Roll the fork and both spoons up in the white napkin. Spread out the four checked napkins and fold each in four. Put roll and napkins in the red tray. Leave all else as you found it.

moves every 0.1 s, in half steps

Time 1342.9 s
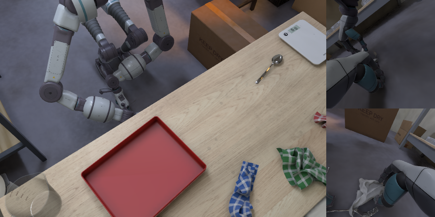C561 R465932471496599512596500530046t522525654i530591655m506592654e345825462 L425945499500600500435500576000t520452652i532438654m505433654e496861588

R506500505496498498500 Li497517491m501510495
hold
R500500500
Lt509476491m502510495
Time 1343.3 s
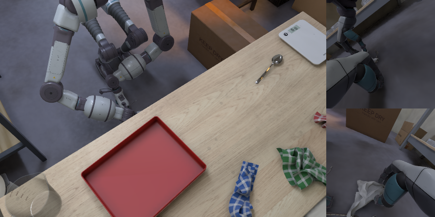C561 R466932471497599510595499531046t522525654i530591655m506592654e345825462 L425945499500600500435500576000t516451651i525437653m504431655e496861588

Lt508482494i504514494m502508496
R500502500
R500508502 Li502513495
R502518504498500500500 Li498511495m501509495
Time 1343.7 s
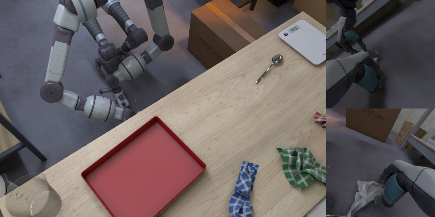C561 R466933471497599510595499530046t522525654i530591655m506592654e345825462 L425945499500600500435500576000t519451652i532438653m505431655e496861588

R504528504494500499500
R506532505494500499500
R505534507494500497500
R505532507494500497500 Lt506482494i500513495
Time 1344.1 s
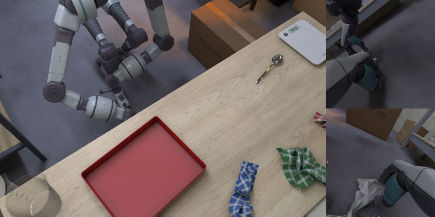C561 R467939472498600507595500530046t522525654i530591655m506592654e347829464 L425945499500600500435500576000t519452652i529437654m505432654e496861588

R505528507494500497500
R504520502
R502512502
hold
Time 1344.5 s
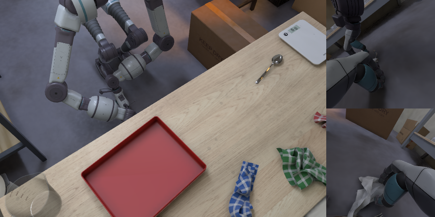C561 R467944473499600504595499530046t522525653i530591655m506592654e348831466 L425945499500600500435500576000t520451652i532437654m505432654e496861588

Lt506482493
Rt499499500
hold
hold
